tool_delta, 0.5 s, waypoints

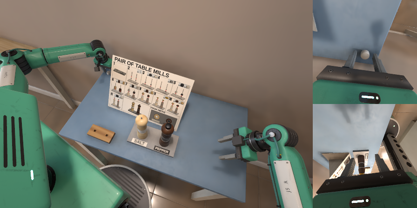R 291 624 193, -50 87 7, -15 0 -99, 60. L -286 788 754, 5 99 13, -95 0 32, 48. Base. Camera 806, 4 84 54, 100 -4 0

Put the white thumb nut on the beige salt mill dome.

R500500500501500500499 L500500501500500501462 B500501500
